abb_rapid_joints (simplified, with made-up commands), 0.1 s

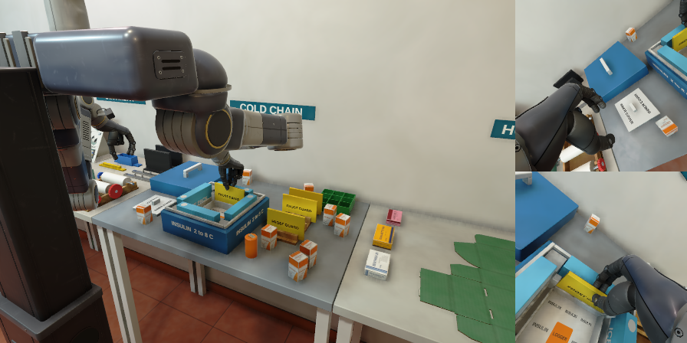R joints 5 76 -102 74 39 -67 87, 558 47 126, 2 1 -100, 100 -1 2, 8, tips 15 36 124, 23 59 125, 6 59 125, -10 43 56, -22 42 51. L joints 53 27 -8 119 32 -113 -24, 383 390 252, 0 0 -100, -100 0 0, 48, tips 15 -15 124, 23 -78 125, 6 -78 125, -10 -40 66, -21 -39 60. Torso joints 708. Base. Camera -312 -538 589, 82 44 -36, 47 -88 0
T_ROB_R: MoveAbsJ [4.8,75.5,-102.3,74.1,39.2,-66.7,87.0], v10, fine, tool0;
T_ROB_R: g_MoveTo 7.9;
T_ROB_R: Set_thumb [15.0,35.8,124.1];
T_ROB_R: Set_index [23.3,58.6,125.1];
T_ROB_R: Set_middle [6.3,58.6,125.2];
T_ROB_R: Set_ring [-10.1,43.2,55.6];
T_ROB_R: Set_little [-21.8,41.7,50.7];
T_ROB_L: MoveAbsJ [53.1,26.7,-7.9,119.0,31.9,-113.3,-23.8], v10, fine, tool0;
T_ROB_L: g_MoveTo 48.2;
T_ROB_L: Set_thumb [15.3,-15.0,124.1];
T_ROB_L: Set_index [23.5,-78.3,125.5];
T_ROB_L: Set_middle [6.2,-78.0,125.3];
T_ROB_L: Set_ring [-9.9,-39.9,66.2];
T_ROB_L: Set_little [-21.2,-38.9,59.5];
Set_torso [708.3];
Set_base [0.0,0.0,0.0];

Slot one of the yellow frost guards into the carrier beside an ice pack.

T_ROB_R: MoveAbsJ [7.6,77.8,-102.1,76.0,41.3,-66.5,85.1], v150, fine, tool0;
T_ROB_R: g_MoveTo 18.8;
T_ROB_R: Set_thumb [15.0,29.9,124.2];
T_ROB_R: Set_index [23.3,64.6,125.1];
T_ROB_R: Set_middle [6.3,64.1,125.2];
T_ROB_R: Set_ring [-10.1,40.6,58.1];
T_ROB_R: Set_little [-21.3,39.7,52.7];
T_ROB_L: MoveAbsJ [53.1,26.8,-7.9,119.1,31.9,-113.5,-23.6], v10, fine, tool0;
T_ROB_L: g_MoveTo 48.4;
T_ROB_L: Set_thumb [15.2,-14.4,124.3];
T_ROB_L: Set_index [23.4,-78.5,125.5];
T_ROB_L: Set_middle [7.0,-78.3,125.4];
T_ROB_L: Set_ring [-9.9,-39.9,66.7];
T_ROB_L: Set_little [-20.5,-38.9,59.5];
